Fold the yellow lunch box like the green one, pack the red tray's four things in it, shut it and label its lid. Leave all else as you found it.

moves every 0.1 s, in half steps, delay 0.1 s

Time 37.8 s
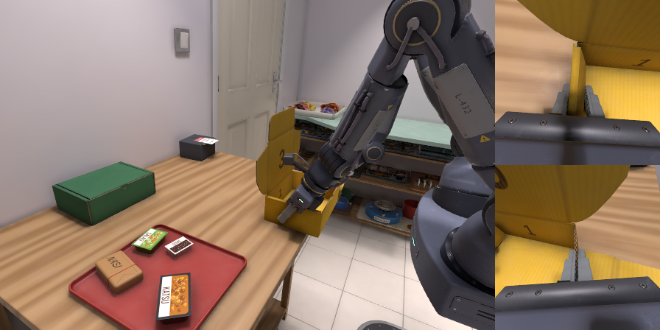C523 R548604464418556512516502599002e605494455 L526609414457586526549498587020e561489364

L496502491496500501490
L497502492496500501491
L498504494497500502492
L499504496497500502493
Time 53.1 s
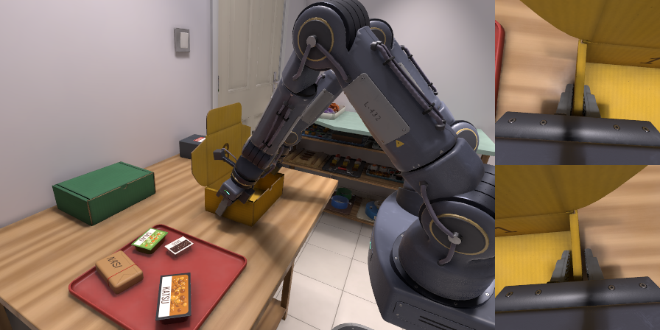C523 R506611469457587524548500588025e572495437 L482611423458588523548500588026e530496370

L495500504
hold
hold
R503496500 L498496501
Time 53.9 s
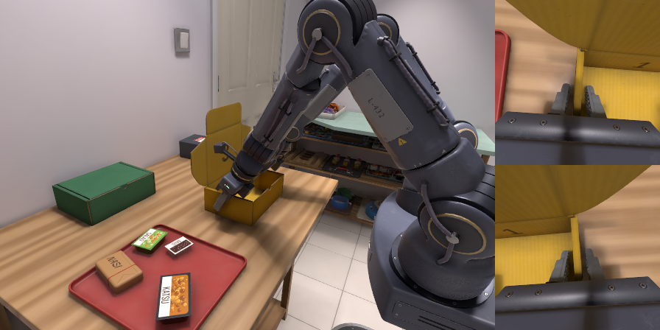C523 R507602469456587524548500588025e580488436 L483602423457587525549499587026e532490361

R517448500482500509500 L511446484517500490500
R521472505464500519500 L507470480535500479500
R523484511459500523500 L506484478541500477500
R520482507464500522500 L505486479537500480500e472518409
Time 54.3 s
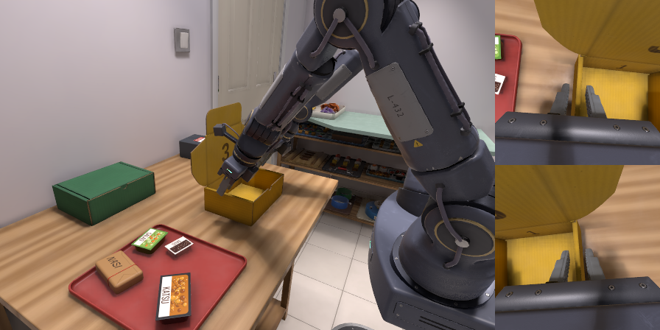C523 R511592469449585510548519586025e594484456 L485592419465585538548481586026e530488343

R519482509467500519500e572524614 L505486479534500482500e472526409
R522478509477498509500e559516573 L500480480534498489500
R524476509489494498500e540502527 L496474478536494498500
R525478507501484492500e525494504 L495474476537490503500
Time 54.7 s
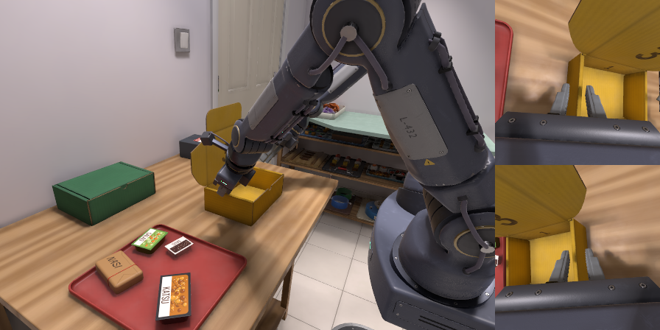C523 R515588471441580493544539581025e607486471 L485588415472576559544456578026e527492326

R526478508509476488515e523494501 L488476474536488505540
R526478508513470490500e521494502 L481478471536488505540
R527478510516466491500e522496503 L476480468535490507540
R526478508514462492500e521496505 L474484465533498508540e484554422
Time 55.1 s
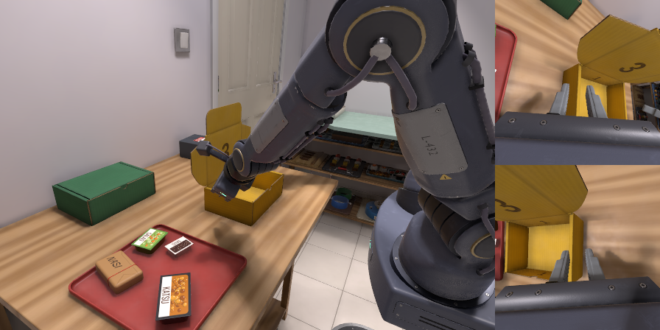C523 R521584472448585489531531590026e612485472 L481583410464557574539438568041e527497313

R530478510514462492500e521498505 L470484463532506509533e482580402
R525482507511468494500 L472486466525512507500e486582408
R518488504509478496500 L476492471515514506500e495560439
R514492505508484497500 L482496479509514506500e497520482
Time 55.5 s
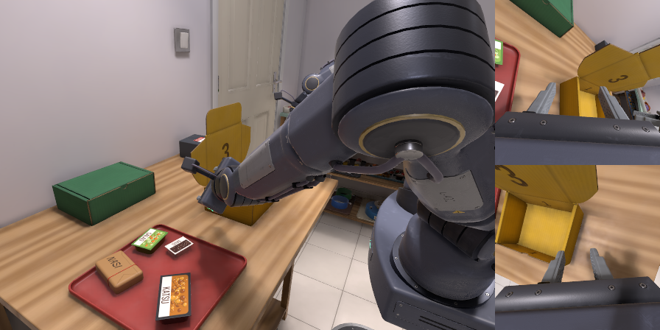C523 R526580474456588485509521597040e616484472 L475580403465540585545428552081e525511296

R512490506505484496500 L484498482506514505500e498496507
R514488505505484496500 L486498481505516504500e496488518
R520486507506476495500 L476500471499526506500
R527482510511466494500 L465502459492536506500
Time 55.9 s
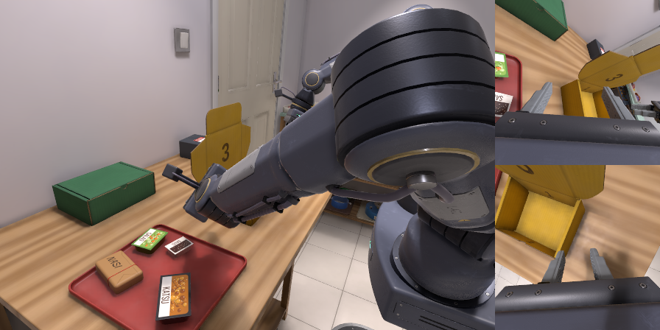C523 R528578475460590484498517599040e618484472 L471580398474535590553427543081e524509299

R531478512511462494500 L460508453479540505500
R531478512510460493500 L461514451469538505500
R531478512508460491500 L464514455461530504500
R531478512508460491500 L462516456457524502500
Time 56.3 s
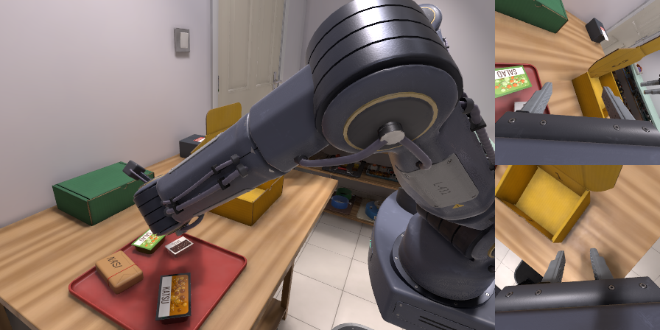C523 R534574478470593481470510595040e620484473 L463582388497549587567436538081e520506310

R534478512507462492500 L462514459454518502500
R534478512505460494500 L462516459451514501500
R535478514504460492500 L462516459451510501500
R534480515504462492500 L461516457450506503500
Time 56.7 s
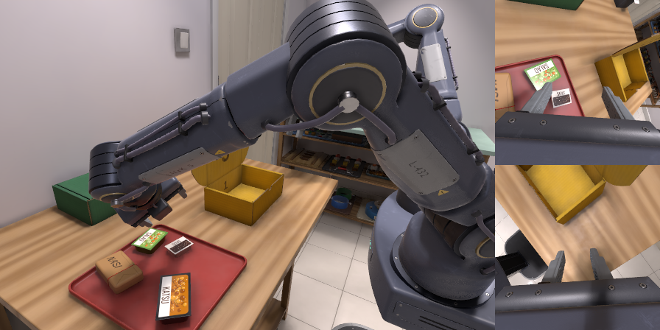C523 R541569480481596478445508583040e622483473 L454586379507575566573451548081e516505321

R522486509502476496500 L461514457450500503500
L461512457450496503500
L461512457450492503500
L462512459451488504500
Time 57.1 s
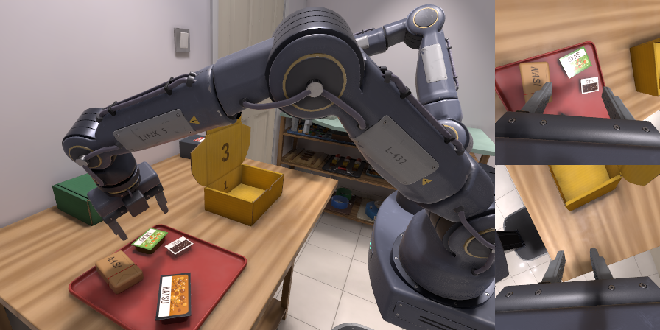C523 R544567482487596477434509574040e623484473 L446589370506593535573472562081e513507333

L459510458452486506500
L460508460453486507500
L477506475471490504500
L493502490487496502500
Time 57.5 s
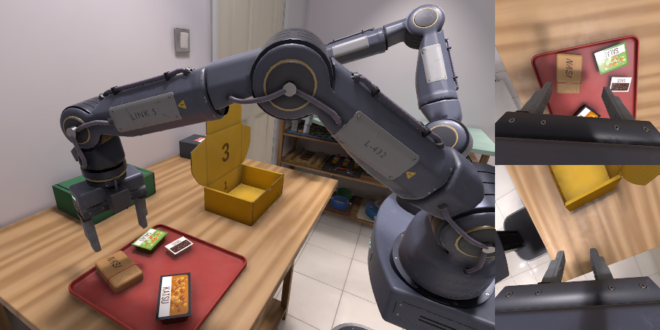C523 R544567482487596477434509574040e623484473 L437591362500600502567498574081e510511344

hold
hold
hold
hold
L500534500500500500497
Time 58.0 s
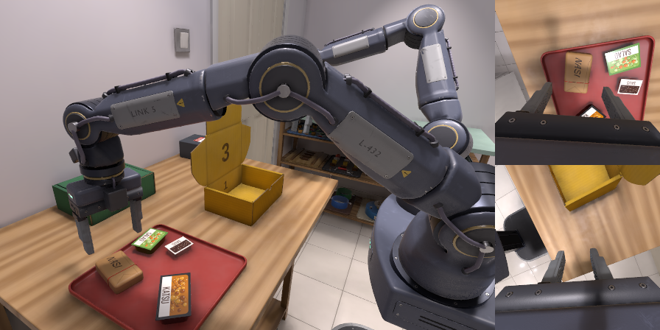C523 R544567482487596477434509574040e623484473 L437591362500600500567500575081e510511345

L500570500
L500582500502502499500
L500566500
L502554499501500502497
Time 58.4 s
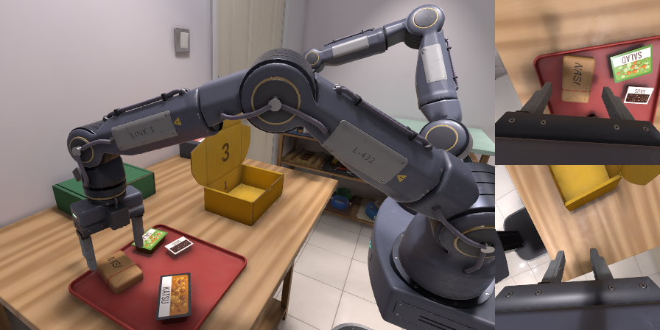C523 R544567482487596477434509574040e623484473 L436605362501600500567499574078e507517345

L502546499
L502526499500500500497
hold
hold
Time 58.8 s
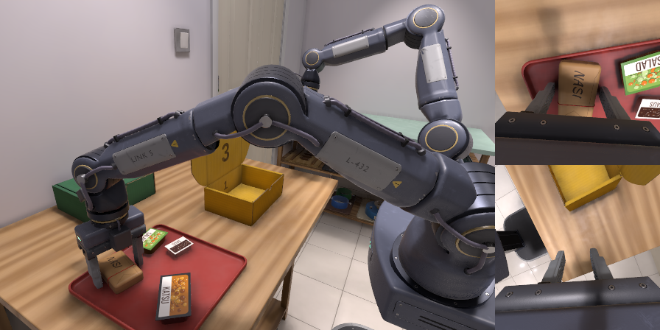C523 R544567482487596477434509574040e623484473 L436613362501600500567499574073e505521345

L502496499498500501497
L502498499
L502498499500500500497
hold
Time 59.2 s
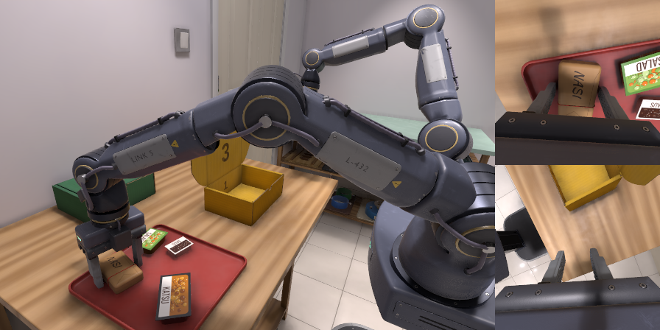C523 R544567482487596477434509574040e623484473 L436613362500600500567500574067e506520346

L503498500500500500497
hold
L502498499500500500497
hold
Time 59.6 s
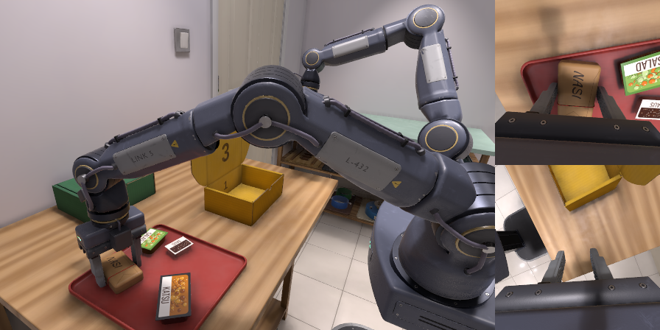C523 R544567482487596477434509574040e623484473 L436613362500600500567500574061e506520346

L502498499500500500497
hold
L503498500501500502497
hold
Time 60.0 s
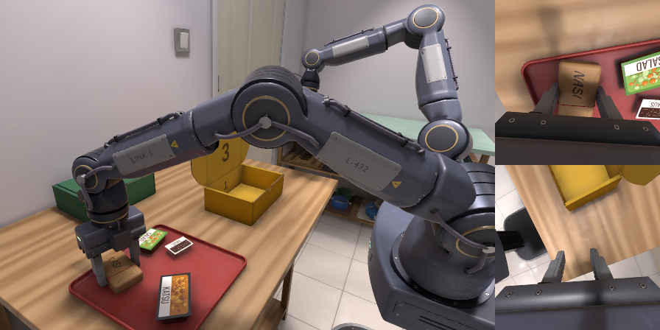C523 R544567482487596477434509574040e623484473 L436613362500600500567500574058e506520346

hold
hold
L503452500
L505408504
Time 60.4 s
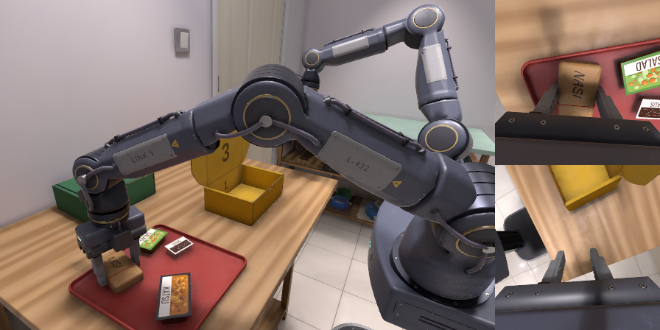C523 R544567482487596477434509574040e623484473 L436612362500600500567500574058e506519345

L523394521500498500500
L548418541500494500500
L568448562500494500500
L581472572500492500500
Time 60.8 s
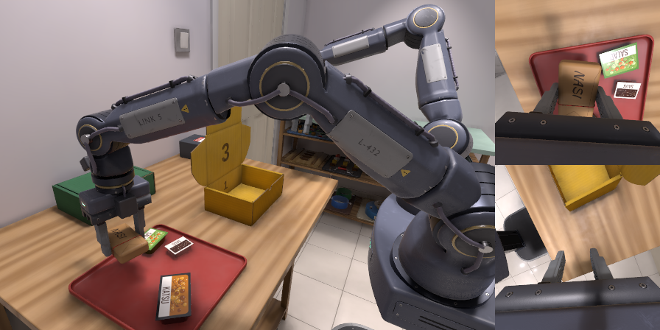C523 R544567482487596477434509574040e623484473 L443593368500600500565500576058e515505347

L586488576499492498500
L585490574500492500500
L584490577500492500500
L582490576500492500500
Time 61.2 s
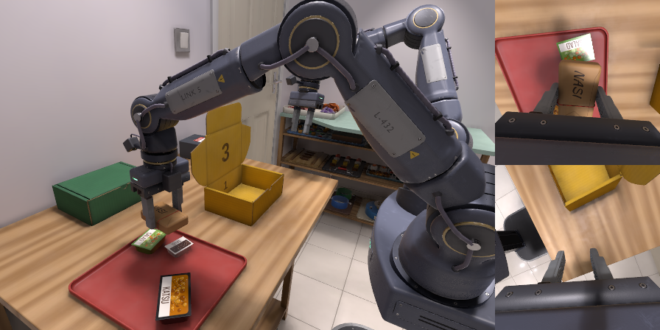C523 R544567482487596477434509574040e623484473 L460591384500600500561500579058e524495352

L579492583502492499500
L573492585502494499500
L568494592500494500500
L562496594500494500500
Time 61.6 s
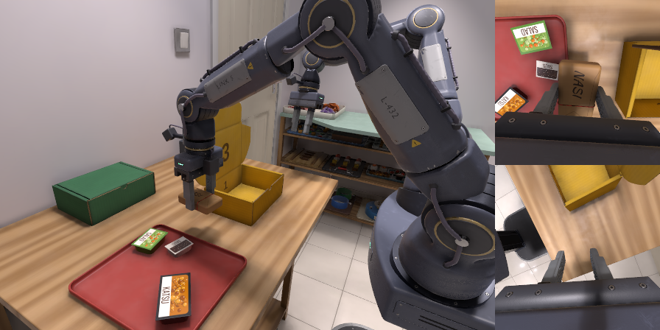C523 R544567482487596477434509574040e623484473 L476589401500600500556500583058e530491360

L558498599502494499500
L553500598502494499500
L549500600500496500500
L549500600500496500500
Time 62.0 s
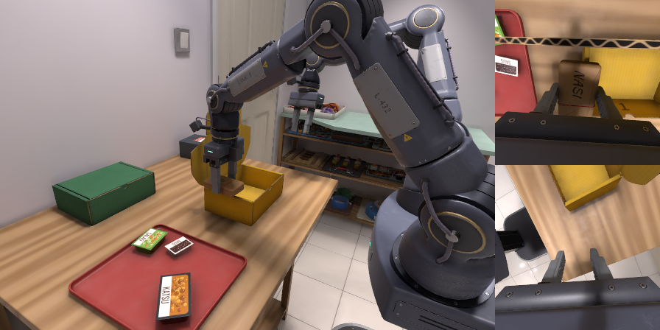C523 R544567482487596477434509574040e623484473 L488590422500600500553500585058e534494372

L549500603500496500500
L547500600500496500500
L548500601503496500500
L546498593503494500500
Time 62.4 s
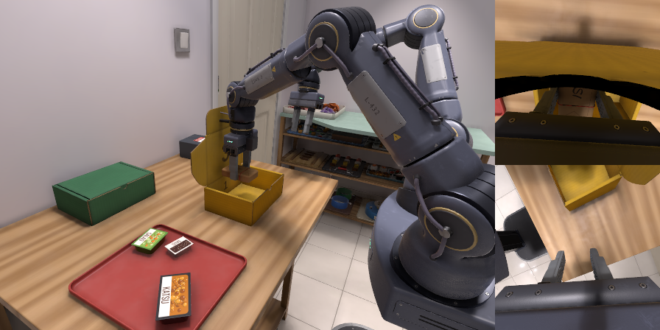C523 R544567482487596477434509574040e623484473 L498590444500600499550500587058e538500386

L531498559
hold
L499498498
hold
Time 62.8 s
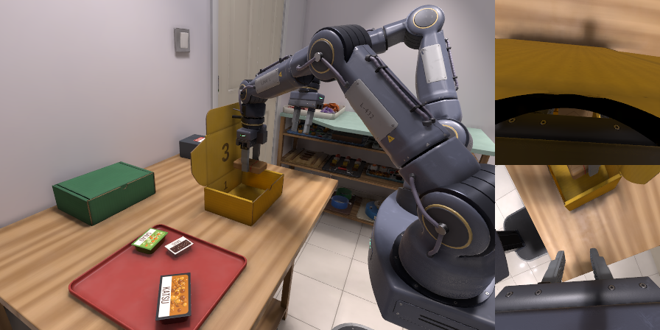C523 R544567482487596477434509574040e623484473 L503590455500600500548500588058e540503391

L500504497
L500538497
L499574496
L499590496
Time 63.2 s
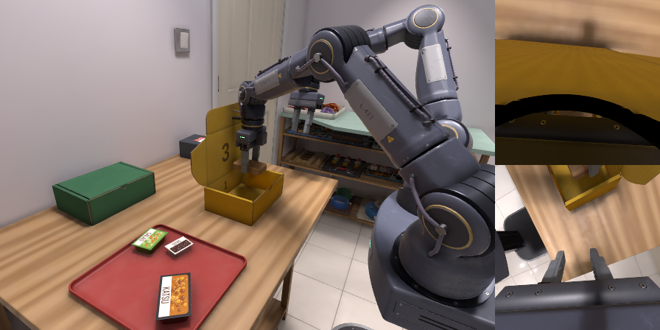C523 R544567482487596477434509574040e623484473 L503596455500600500548499588058e539506393

L499580496
R502498496 L502560496500502500500
L502540496500502500509
L502516499
